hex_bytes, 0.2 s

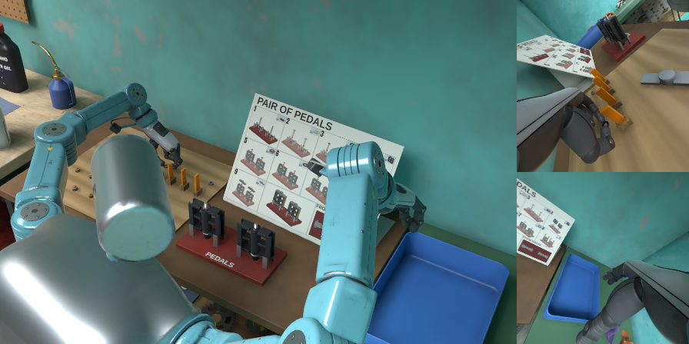R 220 706 757, 0 100 0, 83 0 56, 96, tips 15 -12 123, 21 106 124, 4 106 125. L -247 1040 1389, 0 100 0, -91 0 40, 3, tips 18 -33 106, 18 -59 108, 7 -43 67. Base. Camera 1067, 1 60 80, 100 -1 0

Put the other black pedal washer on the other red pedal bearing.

80080080080080080000080080080080080080080080080081F7AC5EA8027FE7E5FFF80180D8138008008008007F3803800800800
